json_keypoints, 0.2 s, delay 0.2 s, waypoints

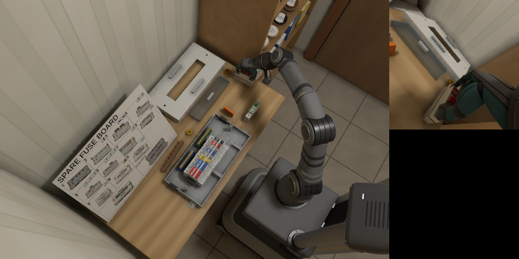R 481 -255 63, 1 0 -100, 99 10 0, 38, tips 13 4 105, 12 74 105, 5 36 63. Base. Camera 249 482 1290, 19 -31 -93, -81 -58 3
{"arm": {"points": [480.7, -254.4, 182.8, 452.3, -257.7, 62.7, 510.3, -251.8, 62.9], "thumb": [12.5, 4.2, 104.6], "index": [12.3, 74.2, 105.4], "middle": [5.5, 36.1, 62.5]}, "base": [0.0, 0.0, 0.000]}

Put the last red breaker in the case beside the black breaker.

{"arm": {"points": [480.9, -254.6, 183.3, 455.7, -257.6, 63.2, 507.4, -252.4, 63.5], "thumb": [12.5, 8.2, 104.6], "index": [12.3, 69.2, 105.4], "middle": [5.5, 36.2, 61.8]}, "base": [-0.4, 0.6, 0.000]}
